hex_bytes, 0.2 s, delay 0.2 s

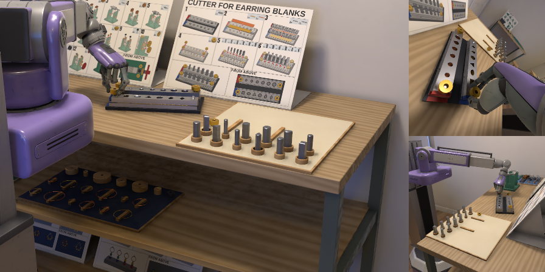R -245 570 1796, -2 100 -4, 88 0 -48, 24, tips 14 27 122, 23 66 123, 5 66 122, -8 29 65, -17 31 56. Base. Camera 626, 0 37 93, 100 -1 0

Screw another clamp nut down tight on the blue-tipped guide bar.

7F87FF8057BF7FF2D6AA280C80D7FC80D8027FE80C7F18068007FF7EF7FD80A822800800800
